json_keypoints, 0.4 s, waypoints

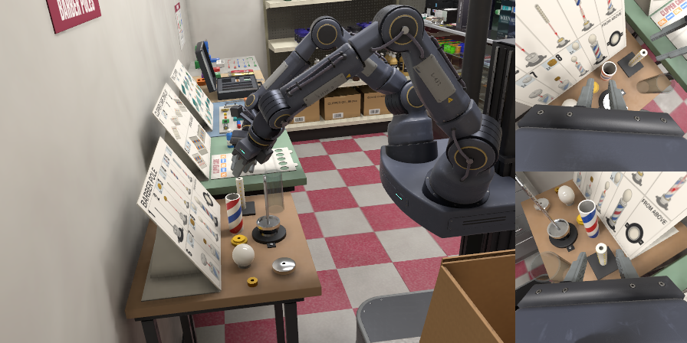R 613 -124 937, 33 65 -68, 89 -45 0, 50. L 619 76 1022, 42 -39 -82, -67 -74 0, 24. Base. Camera 628 1132 1504, -4 -91 -42, -99 9 -8
{"right": {"points": [573.4, -202.5, 1018.9, 582.0, -108.3, 937.3, 644.2, -139.6, 937.4]}, "left": {"points": [568.6, 122.6, 1120.0, 604.6, 59.9, 1021.8, 634.3, 92.6, 1021.7]}, "base": [0.0, 0.0, 0.000]}

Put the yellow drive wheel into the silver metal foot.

{"right": {"points": [573.4, -202.4, 1018.9, 582.1, -108.2, 937.2, 644.2, -139.5, 937.4]}, "left": {"points": [561.6, 153.0, 1055.9, 591.5, 80.1, 960.5, 634.3, 122.5, 960.5]}}
